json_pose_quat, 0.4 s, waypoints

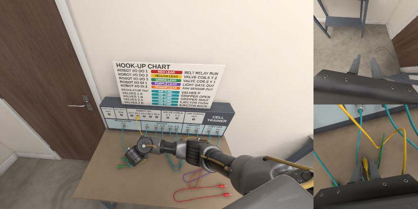R 558 -94 883, 52 -24 -82, -42 -91 0, 22. L 119 644 1042, 47 50 -73, 73 -68 0, 30. Base. Head -21 40. Camera 129 -30 1627, 71 -28 -64, -36 -93 0
{"right": {"position": [0.558, -0.094, 0.883], "rotation": [0.065, 0.932, -0.206, 0.291], "gripper": 0.022}, "left": {"position": [0.119, 0.644, 1.042], "rotation": [0.146, -0.854, -0.370, -0.336], "gripper": 0.030}, "base": [0.000, 0.000, 0.000], "head": [-0.371, 0.698]}

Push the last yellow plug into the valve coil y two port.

{"right": {"position": [0.560, -0.092, 0.872]}, "left": {"position": [0.119, 0.643, 1.042]}}
